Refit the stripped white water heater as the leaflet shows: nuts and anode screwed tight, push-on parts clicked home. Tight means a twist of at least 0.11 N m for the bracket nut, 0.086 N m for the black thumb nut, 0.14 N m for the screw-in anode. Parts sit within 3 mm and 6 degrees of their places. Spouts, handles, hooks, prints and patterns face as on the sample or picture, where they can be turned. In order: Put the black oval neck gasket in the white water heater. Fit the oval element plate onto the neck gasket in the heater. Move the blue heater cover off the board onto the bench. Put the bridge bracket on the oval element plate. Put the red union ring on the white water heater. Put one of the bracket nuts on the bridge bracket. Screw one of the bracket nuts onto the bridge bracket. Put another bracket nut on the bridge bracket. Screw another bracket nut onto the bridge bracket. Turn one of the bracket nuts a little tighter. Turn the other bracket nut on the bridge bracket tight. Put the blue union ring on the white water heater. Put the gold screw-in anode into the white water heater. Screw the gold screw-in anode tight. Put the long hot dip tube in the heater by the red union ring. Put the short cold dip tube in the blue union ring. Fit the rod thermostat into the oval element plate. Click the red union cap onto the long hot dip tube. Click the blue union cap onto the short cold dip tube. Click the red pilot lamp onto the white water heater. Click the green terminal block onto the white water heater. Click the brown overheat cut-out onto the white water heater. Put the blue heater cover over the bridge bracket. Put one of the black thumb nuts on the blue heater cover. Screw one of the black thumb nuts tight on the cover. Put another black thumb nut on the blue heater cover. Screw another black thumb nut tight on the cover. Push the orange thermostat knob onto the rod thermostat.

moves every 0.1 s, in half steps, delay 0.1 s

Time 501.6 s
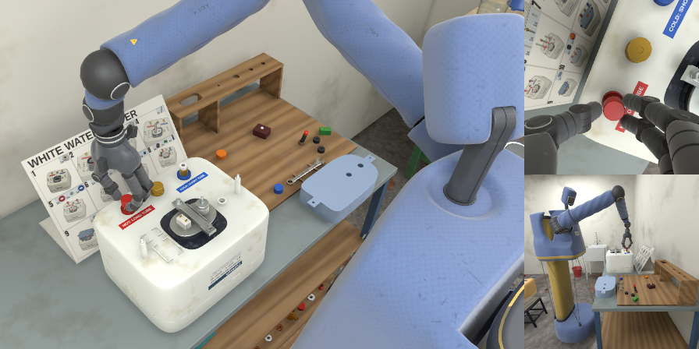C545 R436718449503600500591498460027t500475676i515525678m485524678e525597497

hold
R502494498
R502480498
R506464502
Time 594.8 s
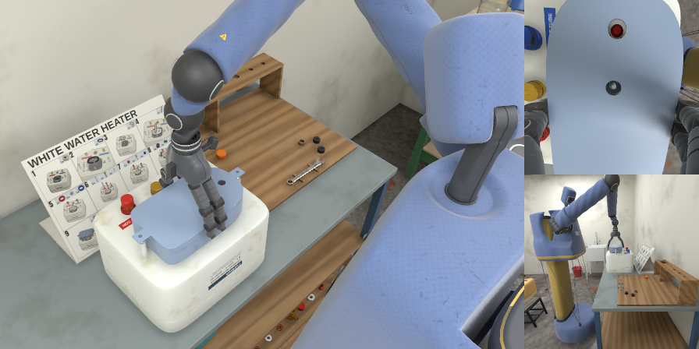C545 R475712439500600500571500430149t500414677i515585679m485585679e548581506

R502506498
R502508496
R502508496
R500508496
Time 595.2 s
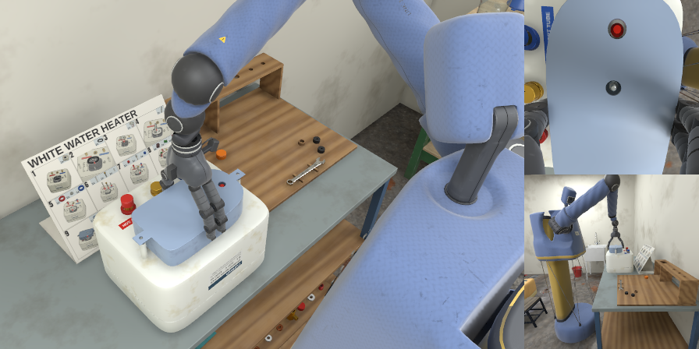C545 R475714439500600500571500430149t500414677i515585679m485585679e547582506

R500506498
R500506498
R500506496
R500504496
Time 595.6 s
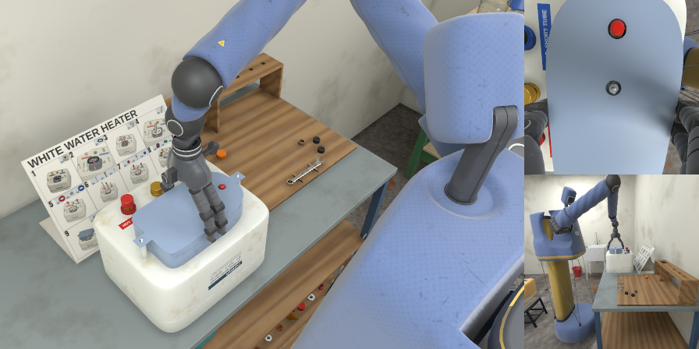C545 R475716439500600500571500430149t500414677i515585679m485585678e546584507

hold
R500498498
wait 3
R500498496
hold
Rt500506502i500494502m500494502
Rt500501500i500499500m500499500
Rt500499500i500501500m500501500
Rt500498500i500503500m500503500
Rt500497501i500504501m500504501
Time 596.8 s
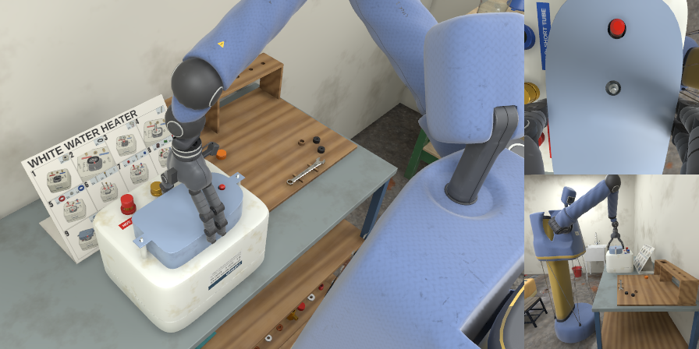C545 R475716439500600500571500430152t500411677i515586678m485586678e546584507

hold
hold
Ri500499500m500499500
R500494498
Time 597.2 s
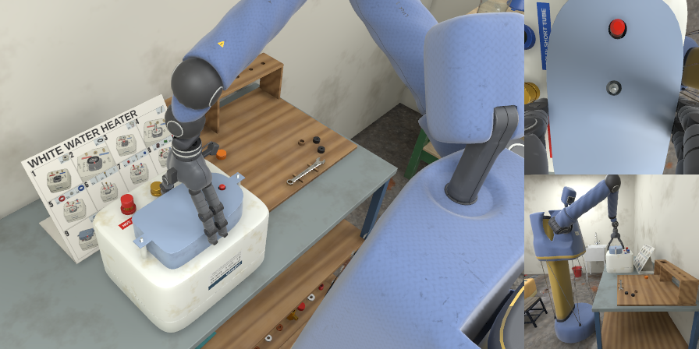C545 R475716439500600500571500430152t500408677i515590679m485590679e546584507

R500484498m500499500
R500470496t500501500
R500458496
R502456496t500499500i500501500m500501500
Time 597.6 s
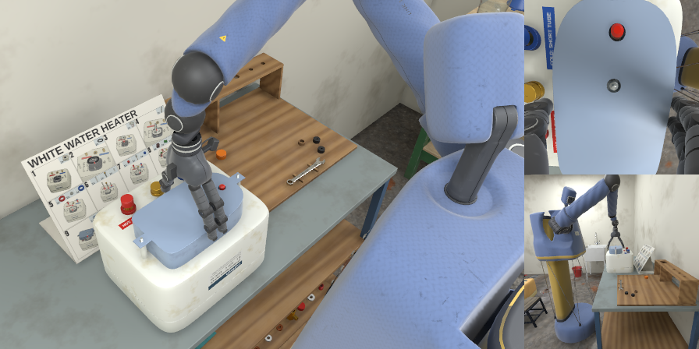C545 R475712439500600500571500430152t500409678i515589679m485589679e548582507

R502464498t500499499
R500476498
R498490496
hold
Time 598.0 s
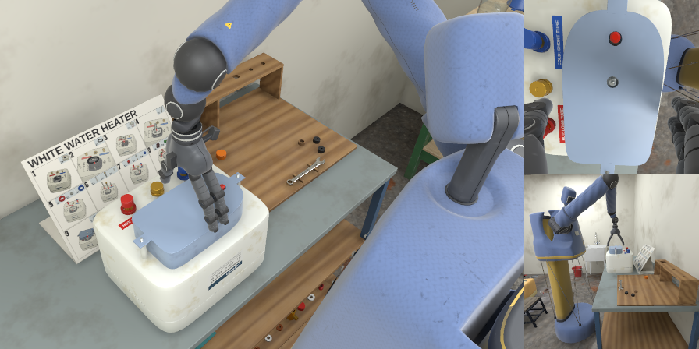C545 R476705439500600500571500430152t500409677i515590679m485591679e551578506

Ri500500499
hold
hold
Ri500501500
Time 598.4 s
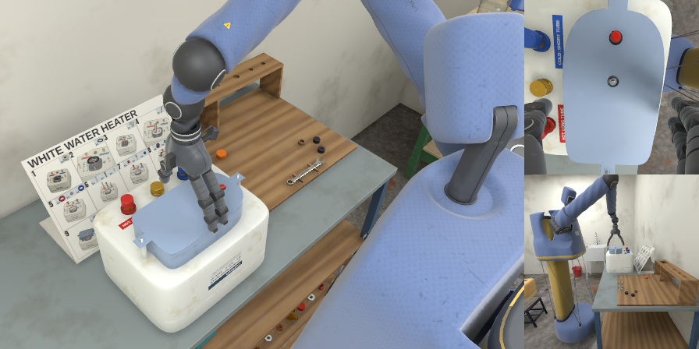C545 R475706439500600500571500430152t500409677i515590678m485591679e551578506

R502498496
hold
hold
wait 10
R500480498
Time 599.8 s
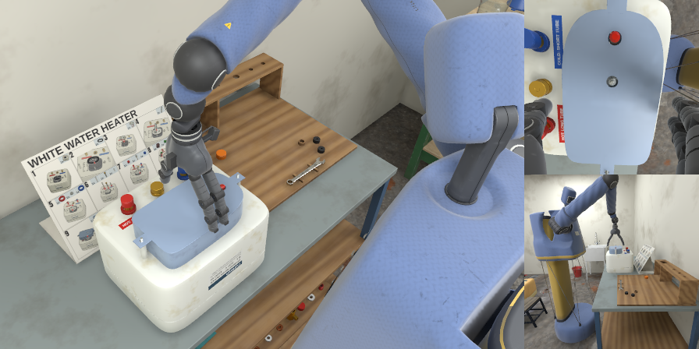C545 R476706439500600500571500430152t500409677i515591678m485591679e551578506

R504464504500498502500e524478498
R524472527500490502500
R547490551500480500500t500504500i500496500m500496499
R563506570500472498500t500512500i500488500m500488499
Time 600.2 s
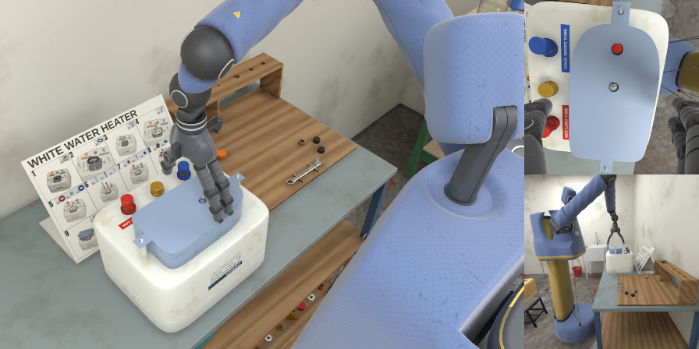C545 R479701443499600500575501434152t500409677i515590678m485590679e556575507

R567514578500470500500t500512500i500489500e585508545
R569518580502470500500t500510499i500490499m500489499e589508542
R567514578502470500500t500507500i500489500m500488500e591512540
R569514578502470498500t500506500i500489500m500488500e593518540
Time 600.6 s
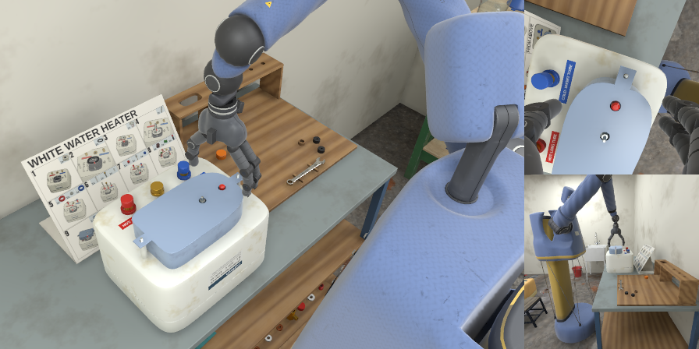C545 R494704461499600500588501452131t500423677i515576678m485575678e575576516

R569516580502470498500t500506500i500488500m500487500e595520538
R569518582500470498500t500506500i500489500m500488500e596522534
R567518582500470500500t500507500i500489500m500487500e596524530
R565522580502468500500t500508500i500488500m500487500e592528526
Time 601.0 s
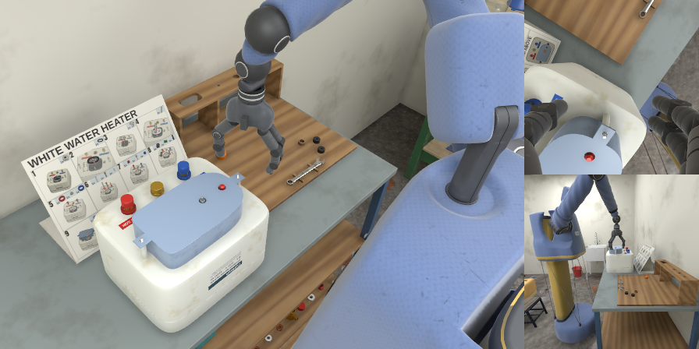C545 R510709482499600499597501477105t500431677i515560678m485558678e601581526

R563524578502468500500t500509500i500488500m500488499e588530522
R561528580502470500500t500509500i500488498m500488493e585534521
R561530580502470500500t500509500i500488492m500488488e583536519
R559534582502468498500t500509500i500488486m500487484e577540517
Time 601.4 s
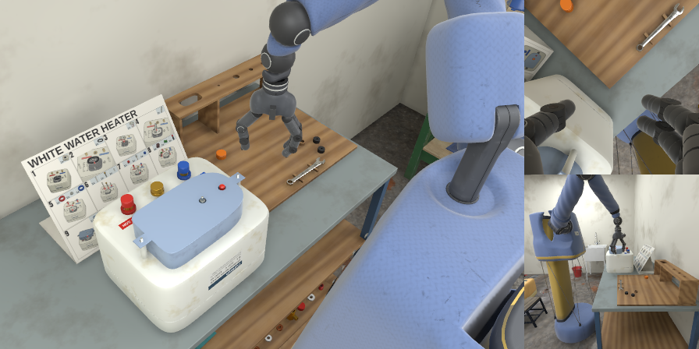C545 R524716500499600499600501500078t500442677i515545675m485541671e620588531

R557536582502468498500t500509500i500488485m500489489e571538513
R555540581502470500500t500511493i500490489m500490494e575560519
R553542581502470500500t500512489i500490495m500492498e576576523
R551546581502468500500t500512485
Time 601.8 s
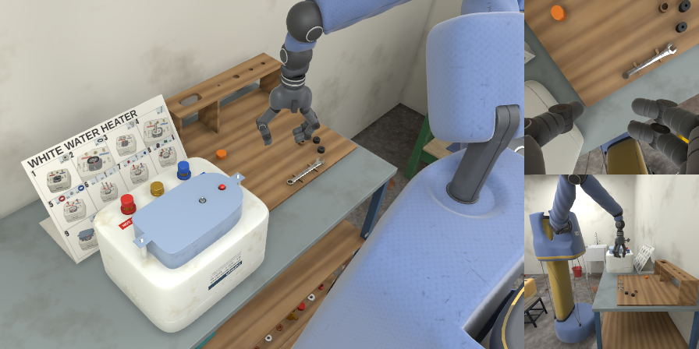C545 R535724516499600499598501521054t500454673i515532661m485529660e632596533

R547548581502468500500t500512488i500495500
R547550579504470500500t500510492m500499500
R545550579504470500500t500507497e549556507
R545552579502470500500t500505499e549564507
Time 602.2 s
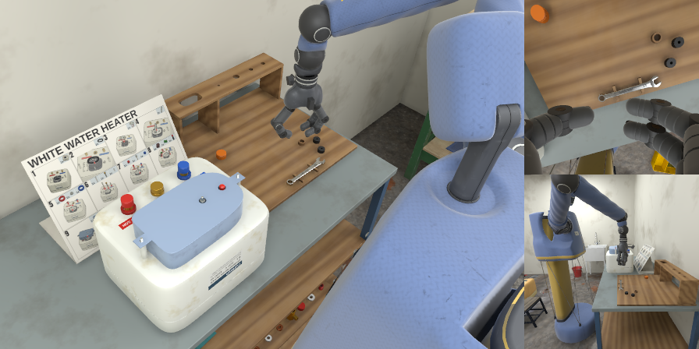C545 R547736536499600500589501546034t500470658i515526660m485526660e648611536

R545552579502470500500t500494503i500498499m500498499
R545552579502468500500t500502500i500500499m500500501e540556503
R545550581502468500500i500501500m500501500e540560503
R545552581502470500500i500501501
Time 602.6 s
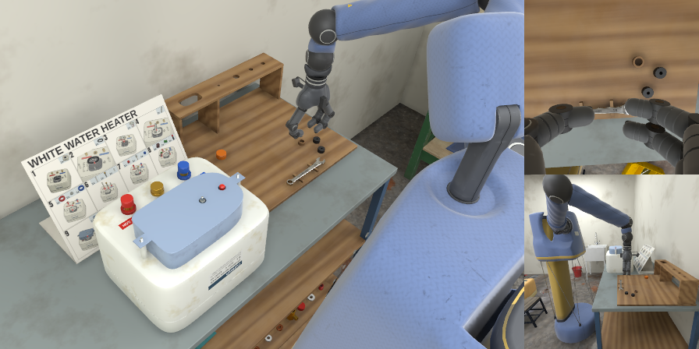C545 R557748554499600499576501565032t500471659i515525659m485525660e657623537

R543550579502470502500
R541548574502472502500e520540501
R538544566504474500500e514548503
R525540544504482500500m500499500e506536504
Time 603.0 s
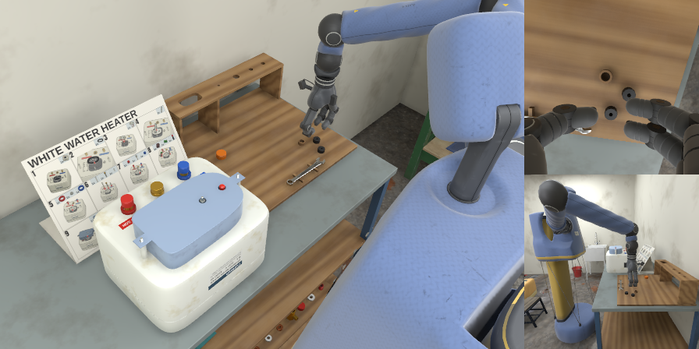C545 R567760571499600499560501580031t500473658i515526660m485526660e661632537

R511532521502492502500
R502516504
R500500498502500500500
hold
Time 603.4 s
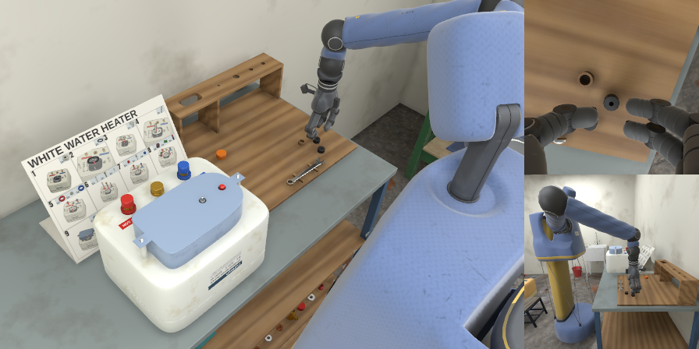C545 R568765574499600500557501582030t500473658i515526660m485525660e661634537

hold
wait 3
R498496498
hold
hold
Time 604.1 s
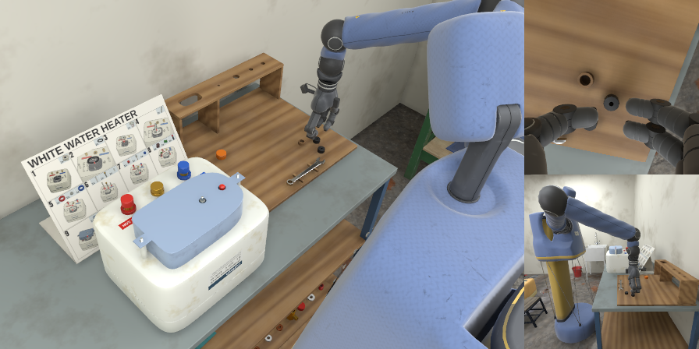C545 R568765575499600500557501582030t500473658i515526660m485525660e661634538

R500496496
hold
R500504496
R498520494
R498530494
R498532494
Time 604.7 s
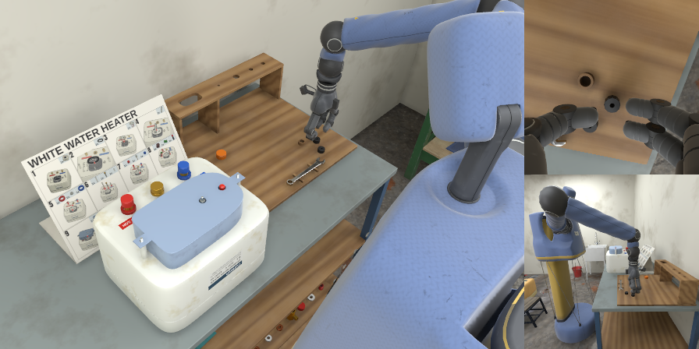C545 R568767574499600500557500582030t500473658i515526660m485525660e660635538

R500528496500498500500
R500524496
R500516496
R500506498
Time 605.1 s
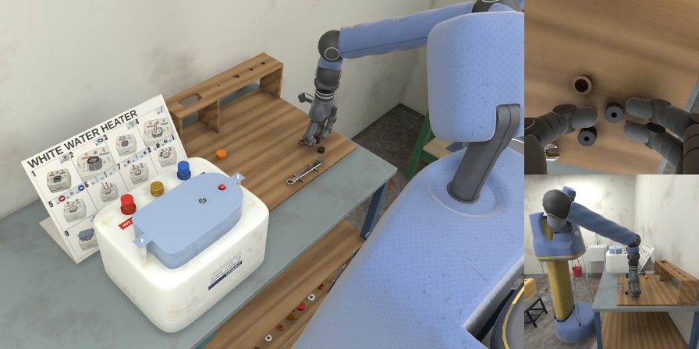C545 R568774574499600500557501582030t500473658i515526660m485525660e658638539

hold
hold
Rt500505500i500495499m500495500
hold
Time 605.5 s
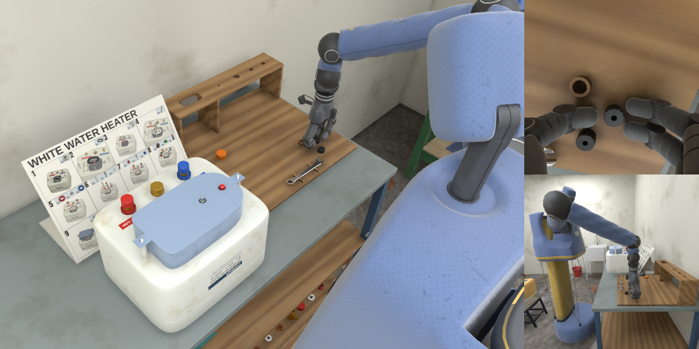C545 R568775574499600500557501582030t500473658i515526660m485525660e658638539

Ri500495500m500495500
Rt500503500i500495500m500495500
Ri500495500m500495500
Rt500503500i500495500m500495500
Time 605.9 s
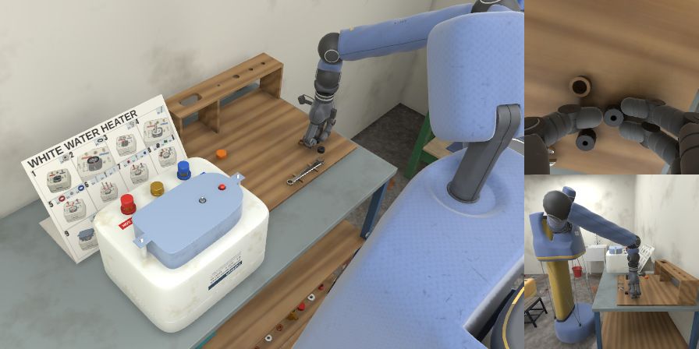C545 R568775574499600500557501582018t500478658i515519660m485519660e658638539

Rt500499500i500495500m500501500
Ri500499500m500501500
Rt500501499m500498499
Rt500504498i500499499m500496499
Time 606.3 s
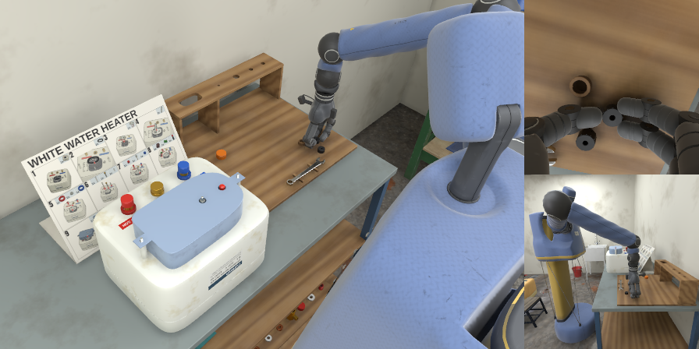C545 R568775574499600500557501582017t500477659i515516660m485518660e658638539

Rt500503499i500499499m500497499
hold
Rt500503499
Ri500498499
Ri500497499m500497499
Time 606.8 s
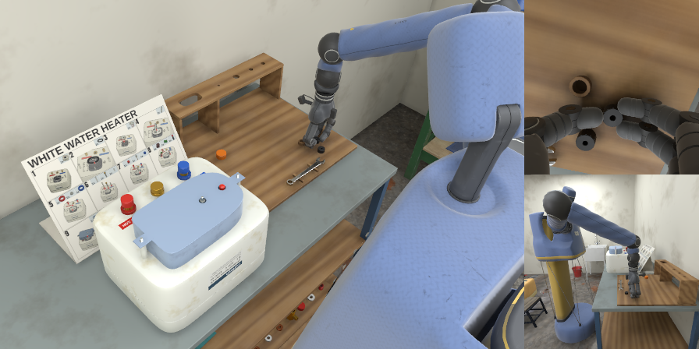C545 R568775574499600500557501582015t500479658i515516660m485517660e658638539

R500494496t500503499
R500488496
R500478496
R498466496
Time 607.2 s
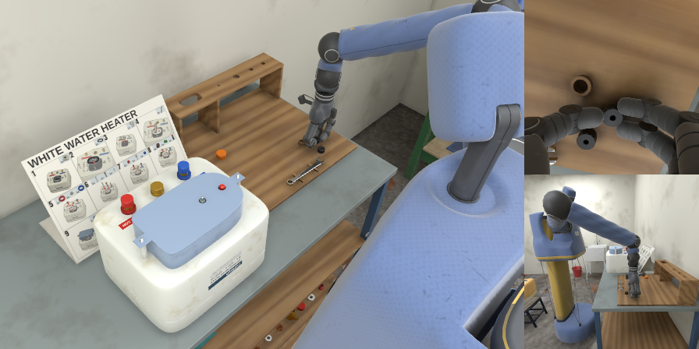C545 R568774574499600500557501582015t500479658i515516660m485517660e659638539

R489454483502498500500
R471448460500494498500e490474501
R458446441500490498500e478472503
R447444431500488500500t500504499m500496498e476472504
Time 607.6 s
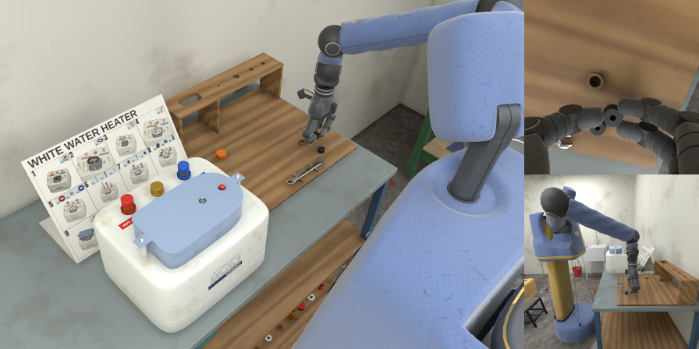C545 R565766570499600500555500584015t500479658i515516660m485517660e659634538

R447444425500488500500t500503499
R447442423500488498500t500504499i500497498
R445442425498488498500i500496498m500495498
R445442425498488500500
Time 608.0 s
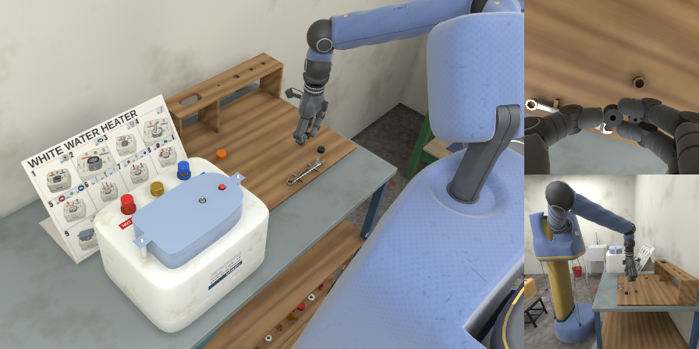C545 R554754555499600501547499588015t500479658i515516660m485517660e653628539

R445442425498488500500t500504498e462470504
R447442425498486500500e454464503
R445442425498486500500e450464501
R445444423500488500500
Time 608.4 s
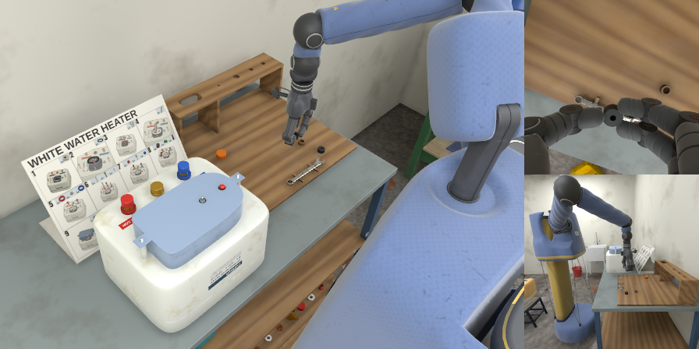C545 R542742539499600501539500592014t500480658i515516660m485517660e644621540

R447444425500488500500
R447444425498488500500
R447444425498488500500e444462496
R445442423498488498500e435440488
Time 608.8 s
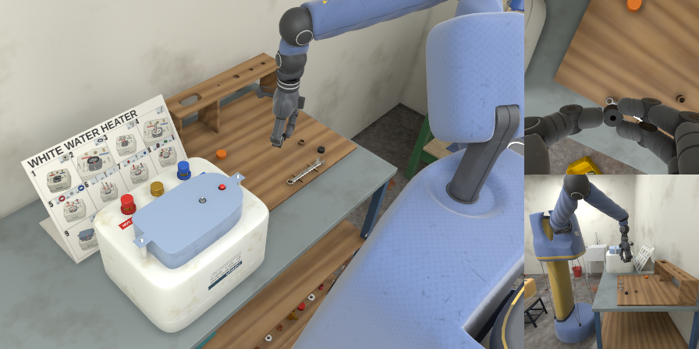C545 R531731523499600501530499595014t500480658i515516660m485517660e632613539

R445442423500488500500e432424478
R447444423500488500500t500503499e436436478
R447442425498488500500t500502500i500497498m500496498e441454482
R447446425498486500500t500503499i500496498e443464484
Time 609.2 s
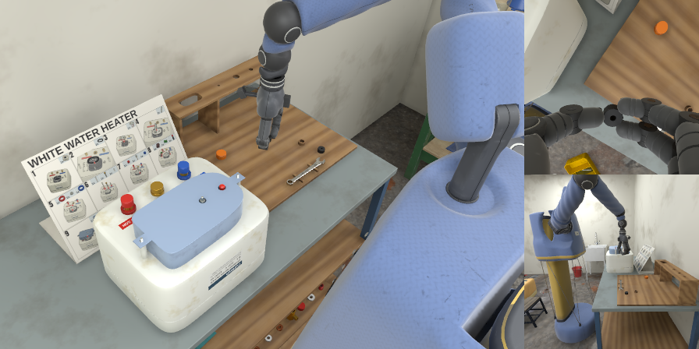C545 R519719507499600501521499598014t500480658i515516660m485517660e617598535

R445448425498486500500m500495498e437466480
R445452423498486500500e436466478
R443454420500486500500
R441456418500486500500
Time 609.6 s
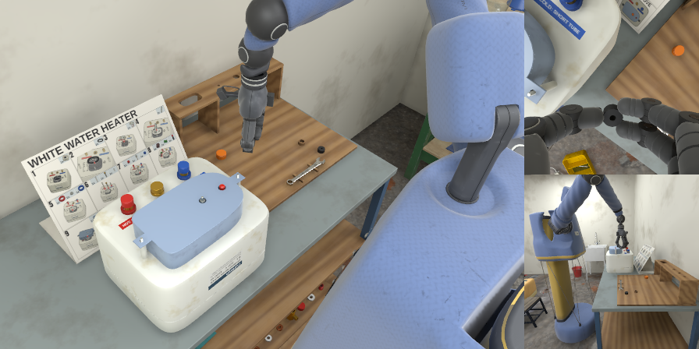C545 R506707489500600501510499600014t500479658i515516660m485516660e598586528

R441462418498488500500t500503499i500497498m500496498
R441468418498488500500e426476469
R440476416500488500500
R438480414500488500500
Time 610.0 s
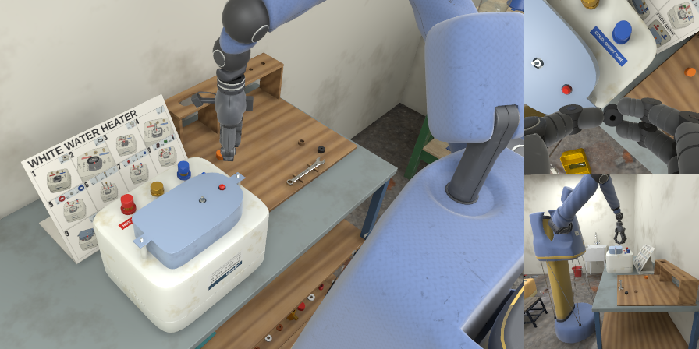C545 R493699471500600501500499600014t500479658i515516660m485516660e580580521

R438488412498488500500
R438494412498488502500e417494461
R438498412498488502500e417494455
R438498414500486500500
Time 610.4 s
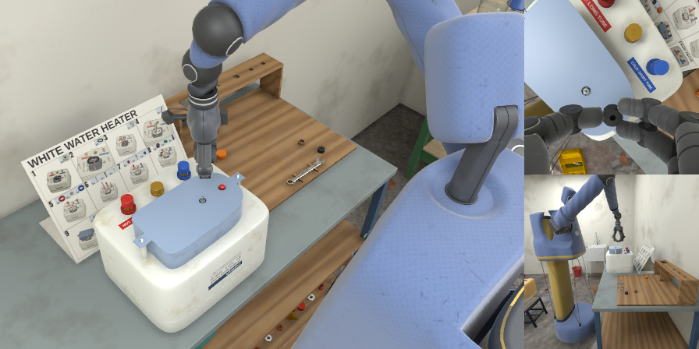C545 R481697455500600500492500600014t500479658i515516660m485516660e565578514

R438498412500486500500i500496498m500495497
R436496412498488502500i500497498m500496497
R438498412498490502500m500496498
R438498414500488502500
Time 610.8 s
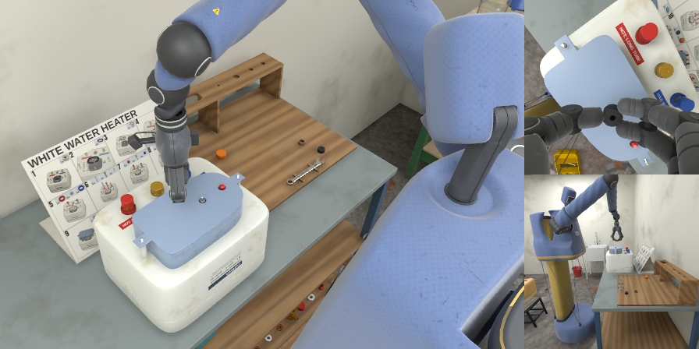C545 R467697437500600500482500598015t500479658i515516660m485516660e547577502

R440500416500488502500e428500438
R445502421500490500500e436502442
R460510440500492500500e449510459
R480524467e469520484
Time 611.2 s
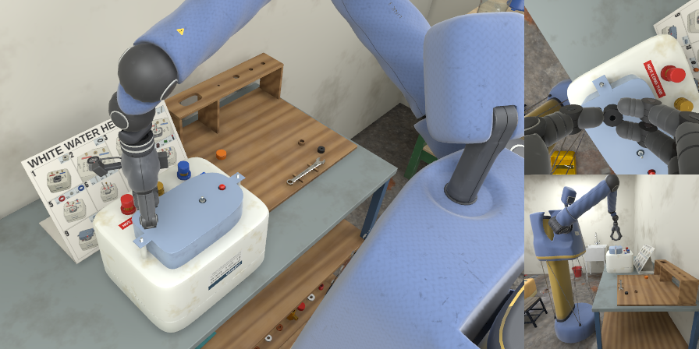C545 R454697419500600501474499597015t500479658i515516660m485517660e531577488

R493524490
R500512498498500502500
Rt500502500
hold
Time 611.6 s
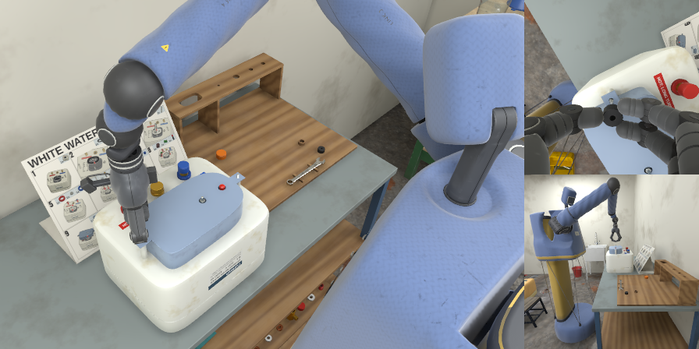C545 R451702415500600500473500596015t500479658i515516660m485517660e526580486

hold
hold
hold
R500500498
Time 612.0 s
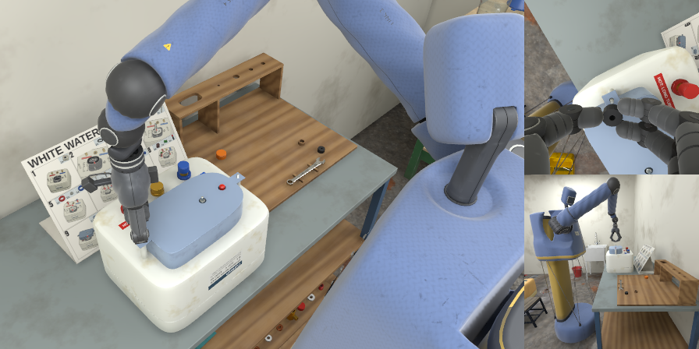C545 R451702415500600500473500596015t500479659i515516660m485516660e526580486

hold
R502500496
hold
hold
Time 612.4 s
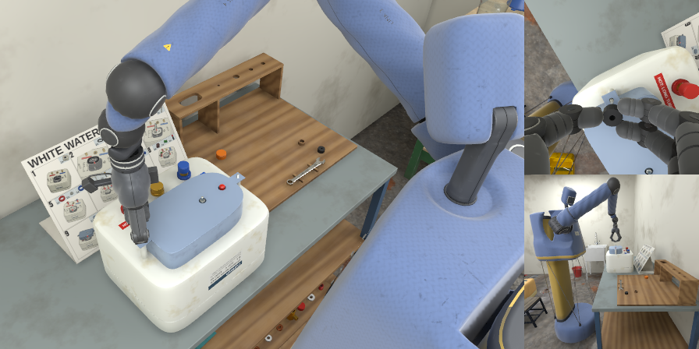C545 R452702415500600500473500596015t500479659i515516660m485516660e526580486

hold
R500502498
R500508498
R502510496
R502510496
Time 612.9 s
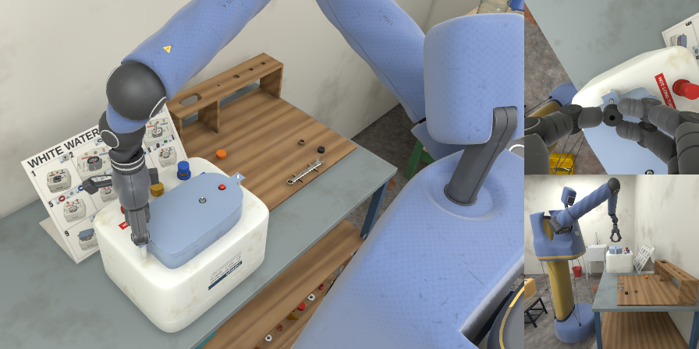C545 R452703415500600500473500596015t500479659i515516660m485516660e526581486

R500510498
R500510498
R500510498
R500510496
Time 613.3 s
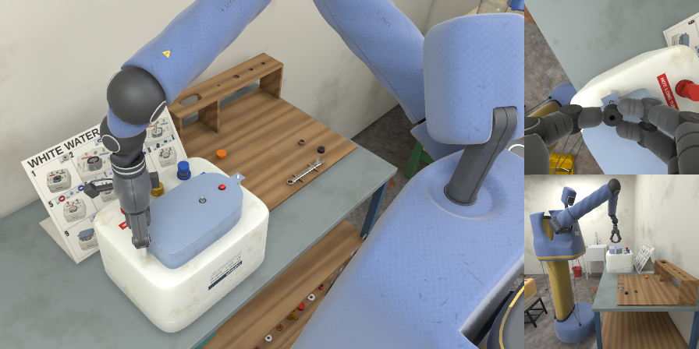C545 R452706415500600500473500596015t500479659i515516660m485516660e525582487

R500508496
R500508498
R500510498
R502510496
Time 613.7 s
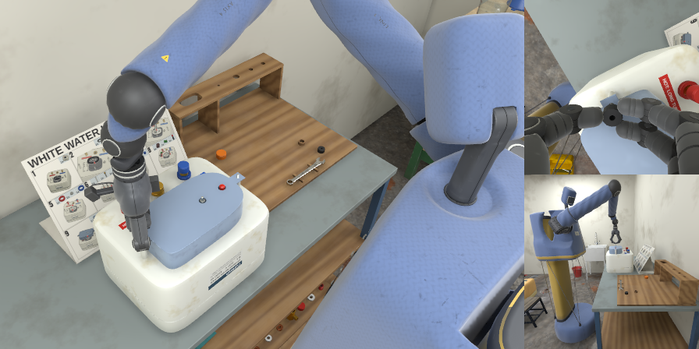C545 R452709415500600500473500596015t500479659i515516660m485516660e524584487

R502508496
R500508498
R500510498
R500510496
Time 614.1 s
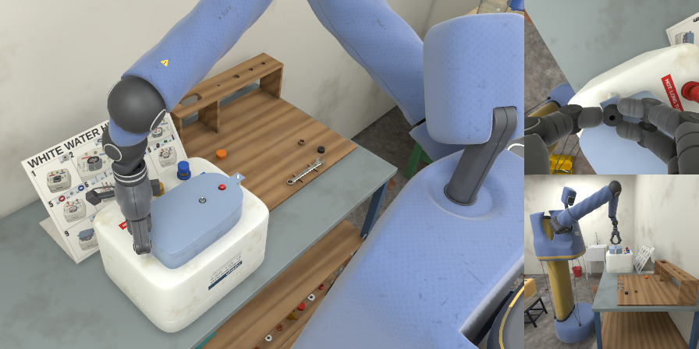C545 R452711415500600500473500596015t500479659i515516660m485516660e523585487

R500510496
R500508498
R500504498
R500498498t500504498i500498500m500496498
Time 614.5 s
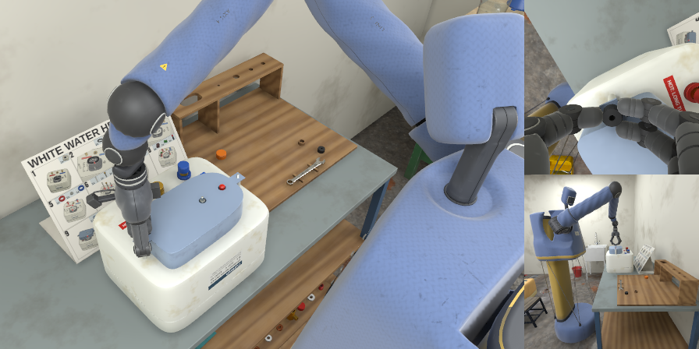C545 R452712415500600500473500596015t500479659i515516659m485516660e523586487

hold
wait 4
R500498498500540500500t500505498i500497499m500495498
R500498498500580500500
R502498498500594500500m500495497
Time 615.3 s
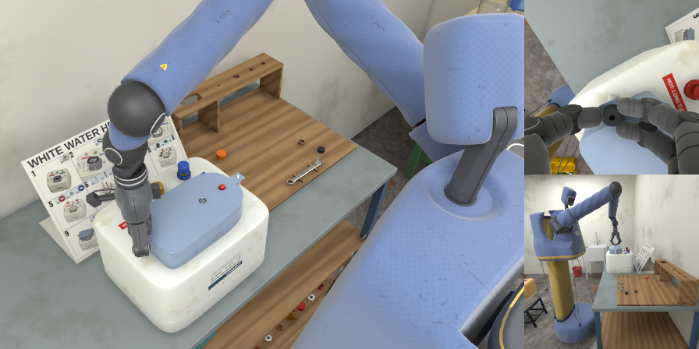C545 R452712415500600500484500599015t500479659i515516660m485516660e522588488

R502498498502596500500i500497498
R502498496502596500500
R502498496500596500500e495528512
R502498496500596502500
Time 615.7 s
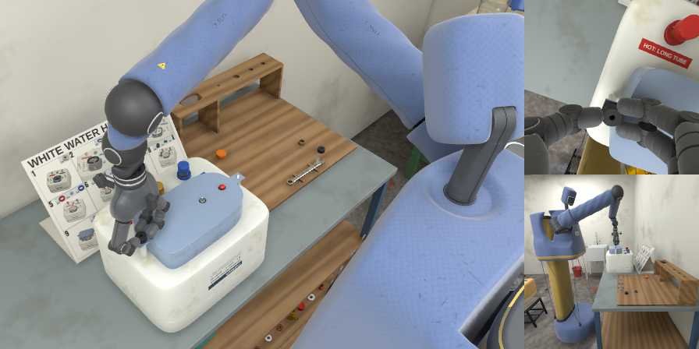C545 R452712415500600501552500585015t500479659i515516660m485516660e521594491

R504498496500596502500
R504498494500596500500
R502498494500594500500
R502498494500592500500
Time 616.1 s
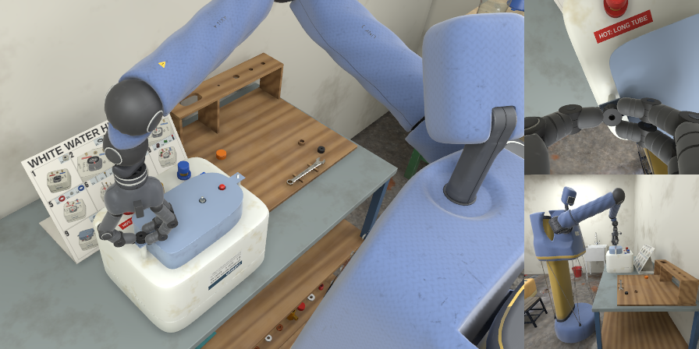C545 R452712415499600500596500529015t500479659i515516660m485516660e520600494

R502498494500590500500e498506502
R501498492500590500500e503478492
R501498492502588500500e502488496
R501498492500588500500e496514502
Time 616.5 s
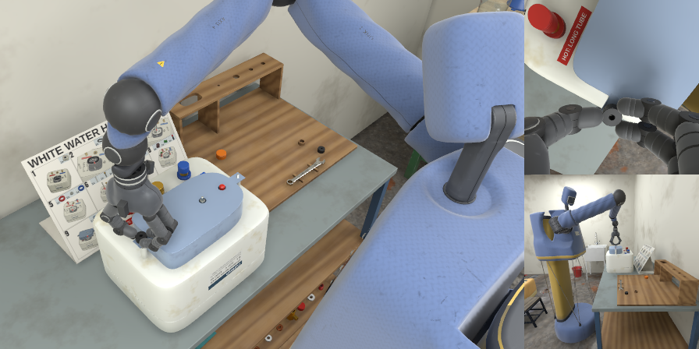C545 R452713415500600500592500462015t500478659i515516660m485516659e520601494

R499498492500588500500e495524508
R499498492500588502500m500497499e500494496
R499500492502590502500e501484492
R499498492502594500500e498504500
